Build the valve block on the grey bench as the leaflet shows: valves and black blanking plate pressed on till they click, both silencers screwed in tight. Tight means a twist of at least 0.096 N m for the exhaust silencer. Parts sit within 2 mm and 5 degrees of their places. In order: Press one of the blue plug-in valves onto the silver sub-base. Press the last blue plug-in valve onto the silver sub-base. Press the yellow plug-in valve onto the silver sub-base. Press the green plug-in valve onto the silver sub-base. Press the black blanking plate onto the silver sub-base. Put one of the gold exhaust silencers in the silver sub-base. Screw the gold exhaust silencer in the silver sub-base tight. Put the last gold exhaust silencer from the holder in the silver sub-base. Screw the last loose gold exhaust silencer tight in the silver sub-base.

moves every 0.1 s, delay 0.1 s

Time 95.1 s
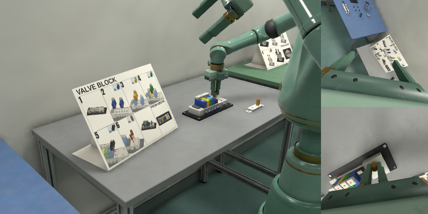C523 R570642629499600500596501528016e638563641 L524531446432570522495465594110e590543389

R501500500500557501500e504507498
R501500500499557500500
R501500500499556500500
R501500500500557500500
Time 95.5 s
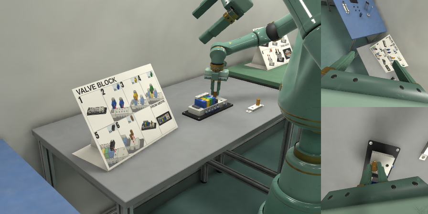C523 R570642629499600500586501449016e640567640 L524531446432570522495465594110e590543389

R501500500500557500500
R502500500500553500500
R502500500500534500500
hold
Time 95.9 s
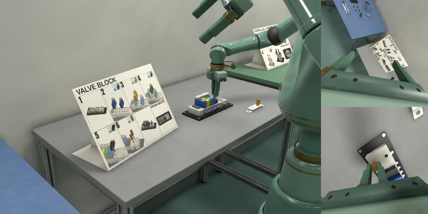C523 R570642629499600500526501403016e641571638 L524531446432570522495465594110e590543389

R502500500500502500500
hold
R502500500500496500515
R501500500500476500506
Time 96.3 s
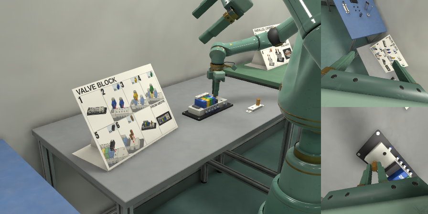C523 R570642629499600500521500402019e641571638 L524531446432570522495465594110e590543389

R500499500500455501500
R500499500500445500500
R500499499500443500500
R500500500500444500500
